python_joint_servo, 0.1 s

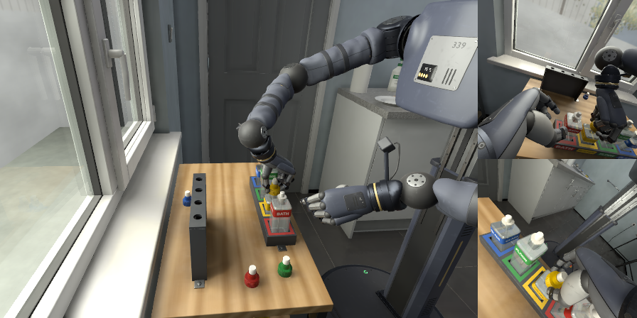R joints 66 15 -92 63 94 -102 -138, 471 -112 114, 3 -5 -100, -99 -15 -2, 27, tips 15 24 124, 24 64 126, 6 66 125, -10 43 56, -22 42 51. L joints 28 52 -72 120 -13 -34 132, 447 55 179, 16 -80 -57, -98 -19 0, 16, tips 15 -25 124, 15 -69 125, 6 -43 74, -10 -40 66, -22 -39 60. Torso joints 778. Camera 776 546 556, -25 -86 -44, -97 26 3
right.servo_j([1.156, 0.258, -1.600, 1.096, 1.644, -1.773, -2.408])
right.gripper.move(0.027)
right.move_thumb(0.015, 0.024, 0.124)
right.move_index(0.024, 0.064, 0.126)
right.move_middle(0.006, 0.066, 0.125)
right.move_ring(-0.010, 0.043, 0.056)
right.move_little(-0.022, 0.042, 0.051)
left.servo_j([0.489, 0.901, -1.259, 2.096, -0.219, -0.585, 2.299])
left.gripper.move(0.016)
left.move_thumb(0.015, -0.025, 0.124)
left.move_index(0.015, -0.069, 0.125)
left.move_middle(0.006, -0.043, 0.074)
left.move_ring(-0.010, -0.040, 0.066)
left.move_little(-0.022, -0.039, 0.060)
torso.move(0.778)

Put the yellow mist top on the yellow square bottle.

right.servo_j([1.153, 0.256, -1.601, 1.094, 1.642, -1.771, -2.410])
right.gripper.move(0.011)
right.move_thumb(0.017, 0.044, 0.119)
right.move_index(0.022, 0.053, 0.122)
right.move_middle(0.005, 0.057, 0.121)
right.move_little(-0.021, 0.042, 0.051)
left.gripper.move(0.015)
left.move_index(0.015, -0.068, 0.125)
left.move_little(-0.021, -0.039, 0.059)
